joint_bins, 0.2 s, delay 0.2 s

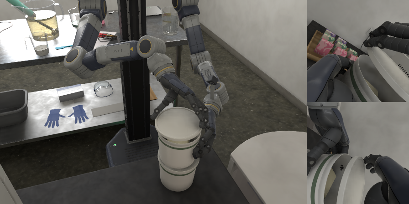R joints 15 71 -60 71 30 -61 -23, 711 -63 266, 60 -37 -71, 56 83 4, 96, tips 15 -26 115, 21 121 115, 4 118 117, -13 115 117, -28 111 98. L joints 3 43 -22 53 81 -32 15, 707 -33 191, 16 -97 -21, -99 -16 0, 96, tips 16 19 119, 21 -108 123, 4 -106 125, -12 -103 122, -28 -101 104. Torso joints 648. Camera 1203 -289 750, -76 23 -61, 30 96 0

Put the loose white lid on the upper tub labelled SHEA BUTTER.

127 128 128 128 127 128 129 255 128 128 128 128 128 128 128 128 128 128 128 128 128 128 128 128 128 128 128 128 128 128 255 128 129 127 128 127 128 128 128 128 128 128 128 128 128 128 128
